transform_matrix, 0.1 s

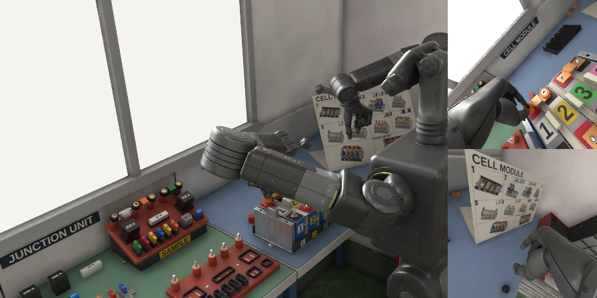R 407 -330 1054, 0 0 -100, 5 -100 0, 21, tips 15 22 124, 15 72 126, 6 44 74, -10 41 66, -22 39 59. L 445 90 992, 0 0 -100, -98 22 0, 0, tips 15 -35 124, 16 -57 125, 6 -44 74, -10 -40 66, -22 -39 59. Base. Camera -412 1020 1724, 68 -61 -41, -69 -72 -8
right matrix: 0.999 0.047 -0.002 0.407 0.047 -0.999 0.004 -0.330 -0.001 -0.005 -1.000 1.054; gripper: 0.021; thumb: 0.015 0.022 0.124; index: 0.015 0.072 0.126; middle: 0.006 0.044 0.074; ring: -0.010 0.041 0.066; little: -0.022 0.039 0.059
left matrix: -0.222 -0.975 -0.001 0.445 -0.975 0.222 0.001 0.090 0.000 0.001 -1.000 0.992; gripper: 0.000; thumb: 0.015 -0.035 0.124; index: 0.016 -0.057 0.125; middle: 0.006 -0.044 0.074; ring: -0.010 -0.040 0.066; little: -0.022 -0.039 0.059
base: 0.000 0.000 0.000

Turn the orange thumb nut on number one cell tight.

right matrix: 0.999 0.046 -0.002 0.408 0.046 -0.999 0.005 -0.329 -0.002 -0.005 -1.000 1.054
left matrix: -0.578 -0.816 -0.001 0.444 -0.816 0.578 0.001 0.091 0.000 0.001 -1.000 0.986; gripper: 0.002; thumb: 0.015 -0.036 0.124; index: 0.015 -0.061 0.126; little: -0.022 -0.039 0.060
